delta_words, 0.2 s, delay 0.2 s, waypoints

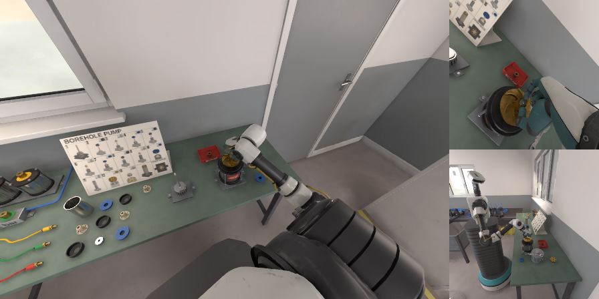R 37 547 489, 1 100 0, -55 0 83, 8, tips 18 31 106, 20 63 107, 7 45 64, -9 41 57, -22 42 52. Base. Head -35 45. Camera 716, 0 71 70, 100 0 0

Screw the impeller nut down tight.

R left 4 up 1 away 1 ccw 44 tipleft 1 open 1t499499500i498501501m500499508r499499505l500499505 B500500500
